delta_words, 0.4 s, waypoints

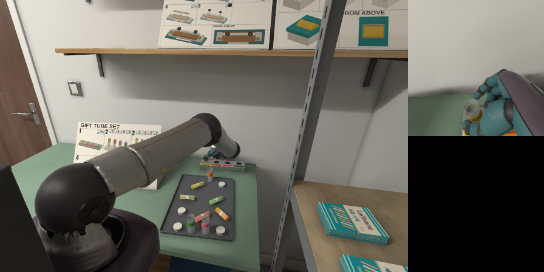R 19 545 987, -70 65 30, 41 1 91, 24, tips 14 20 125, 15 74 125, 6 43 74, -10 40 66, -21 39 60. Base. Camera 612, 0 40 92, 100 -1 0

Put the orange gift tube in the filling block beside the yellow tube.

R up 40 near 10 open 1t500500500i500499500m500500499r500500500l501500499 B500499500
